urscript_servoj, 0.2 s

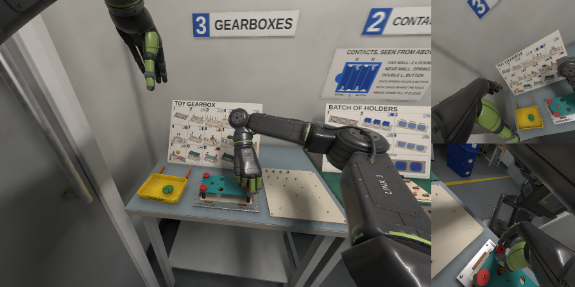R joints 104 53 -100 87 129 -114 -120, 391 -299 68, -2 -2 -100, -95 32 1, 16, tips 14 33 124, 23 64 125, 5 64 125, -10 43 56, -22 41 51. L joints 132 -10 -82 32 96 -92 27, 523 -82 390, -1 0 -100, -94 34 1, 96, tips 15 12 123, 21 -106 124, 4 -106 125, -13 -107 121, -28 -104 102. Torso joints 258. Base. Camera 104 -41 445, 79 -37 -50, -42 -91 0
servoj([1.8122, 0.9176, -1.7537, 1.5209, 2.2580, -1.9848, -2.0903]) # right
rq_move(212) # right
set_thumb([0.014, 0.033, 0.124]) # right
set_index([0.023, 0.064, 0.125]) # right
set_middle([0.005, 0.064, 0.125]) # right
set_ring([-0.010, 0.043, 0.056]) # right
set_little([-0.022, 0.041, 0.051]) # right
servoj([2.3008, -0.1680, -1.4236, 0.5520, 1.6803, -1.6001, 0.4658]) # left
rq_move(0) # left
set_thumb([0.015, 0.012, 0.123]) # left
set_index([0.021, -0.106, 0.124]) # left
set_middle([0.004, -0.106, 0.125]) # left
set_ring([-0.013, -0.107, 0.121]) # left
set_little([-0.028, -0.104, 0.102]) # left
set_torso([0.258])
set_base([0.000, 0.000, 0.0000])

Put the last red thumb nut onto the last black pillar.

servoj([1.8080, 0.9210, -1.7536, 1.5267, 2.2546, -1.9799, -2.0907]) # right
rq_move(252) # right
set_thumb([0.015, 0.051, 0.117]) # right
set_index([0.022, 0.053, 0.121]) # right
set_middle([0.006, 0.055, 0.120]) # right
set_ring([-0.010, 0.044, 0.055]) # right
set_little([-0.021, 0.041, 0.052]) # right
set_ring([-0.013, -0.106, 0.121]) # left
set_little([-0.028, -0.103, 0.103]) # left
set_base([0.000, 0.000, -0.0003])
